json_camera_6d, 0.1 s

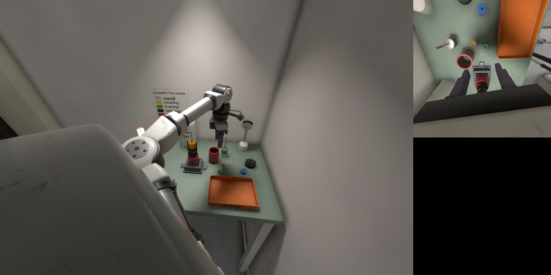R 57 17 655, -1 82 57, 10 57 -82, 57. Base. Head 46 35. Camera 1480, 0 -82 -57
{"arm": {"position": [0.057, 0.017, 0.655], "rotation": [0.995, -0.054, 0.088, 0.103, 0.568, -0.817], "gripper": 0.057}, "base": [0.000, 0.000, 0.000], "head": [0.805, 0.610]}

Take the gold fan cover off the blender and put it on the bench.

{"arm": {"position": [0.007, -0.011, 0.644], "rotation": [0.997, 0.051, -0.062, -0.080, 0.569, -0.819], "gripper": 0.057}, "base": [0.000, 0.000, 0.000], "head": [0.804, 0.611]}
